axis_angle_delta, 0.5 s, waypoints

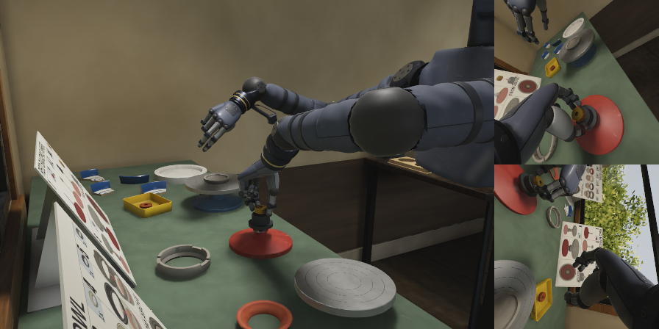R 619 -335 211, 66 -13 -74, 27 96 7, 53, tips 15 13 124, 24 81 125, 6 80 125, -10 40 66, -22 39 59. L 497 -105 98, -1 1 -100, -53 85 1, 36, tips 15 -21 124, 24 -72 125, 6 -72 125, -10 -40 66, -21 -39 59. Base. Camera 644 800 434, -12 -96 -24, -99 12 0

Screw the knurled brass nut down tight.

right position: 0.0 0.0 0.0; gripper: 5.3; thumb: 0.0 0.0 0.0; index: 0.0 0.0 0.0; ring: 0.0 0.0 0.0; little: 0.0 0.0 0.0
left position: 0.2 -0.1 0.1; rotation: 0.00 -0.01 1.00 55.7; gripper: 3.6; thumb: 0.0 0.0 0.0; index: 0.0 0.1 0.0; middle: 0.0 0.1 0.0; ring: 0.0 0.1 0.0; little: 0.0 0.0 0.0
base: 0.0 0.0 0.0
